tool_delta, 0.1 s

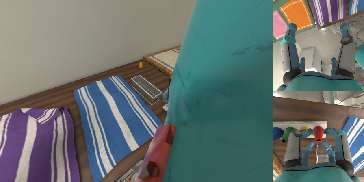R 171 331 259, -1 100 -5, -100 0 8, 41, tips 0 -27 124, 27 0 124, 0 27 124, -27 0 123. L -416 -82 -139, 0 100 0, 51 0 86, 126, tips 0 73 123, 73 0 123, 0 -73 123, -73 0 123. Base. Head -60 45. Camera 1228, 0 71 70, 100 0 0

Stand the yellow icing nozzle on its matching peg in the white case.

R489506471501505499504t500497500i503500500m500503500r497500500 L500500500 B500500500 E500500
